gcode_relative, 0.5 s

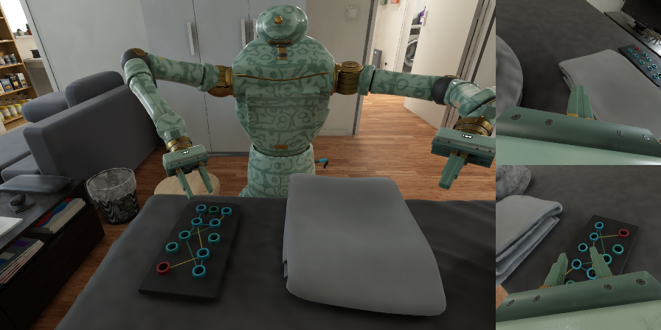R 710 -208 721, 65 49 -58, 61 -79 1, 43. L 742 346 779, 63 -53 -57, -64 -77 1, 0. Camera 1279 -4 1107, -87 -12 -47, -11 99 -5

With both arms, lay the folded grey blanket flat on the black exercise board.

T2 G91 G1 X26.9 Y26.1 Z-17.2 A-0.3 B0.1 C1.7 S0.1
